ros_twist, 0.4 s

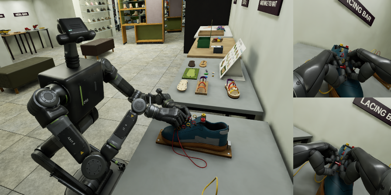R 578 13 93, 51 22 -83, 85 -3 52, 0, tips 18 38 106, 19 52 108, 7 45 63, -10 42 56, -22 41 51. L 575 24 92, 20 -91 -35, -94 -8 -34, 4, tips 18 -33 106, 18 -61 108, 6 -43 74, -10 -40 66, -21 -39 60. Base. Camera 668 -660 607, -31 82 -47, 94 32 -6

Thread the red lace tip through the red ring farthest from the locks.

right_twist: {linear: {x: 0.000, y: 0.000, z: 0.000}, angular: {x: 0.00, y: 0.00, z: 0.00}}
right_gripper: {position: 0.000}
right_thumb: {thumb_x: 0.000, thumb_y: 0.000, thumb_z: 0.000}
right_index: {index_x: 0.000, index_y: 0.000, index_z: 0.000}
right_middle: {middle_x: 0.000, middle_y: 0.000, middle_z: 0.000}
right_ring: {ring_x: 0.000, ring_y: 0.000, ring_z: 0.000}
right_little: {little_x: 0.000, little_y: 0.000, little_z: 0.000}
left_twist: {linear: {x: 0.000, y: 0.000, z: 0.000}, angular: {x: 0.00, y: 0.00, z: 0.00}}
left_gripper: {position: 0.000}
left_thumb: {thumb_x: 0.000, thumb_y: 0.003, thumb_z: 0.001}
left_index: {index_x: 0.003, index_y: 0.019, index_z: 0.001}
left_middle: {middle_x: 0.000, middle_y: 0.000, middle_z: 0.000}
left_ring: {ring_x: 0.000, ring_y: 0.000, ring_z: 0.000}
left_little: {little_x: 0.000, little_y: 0.000, little_z: 0.000}
cmd_vel: {linear: {x: 0.000, y: 0.000}, angular: {z: 0.000}}
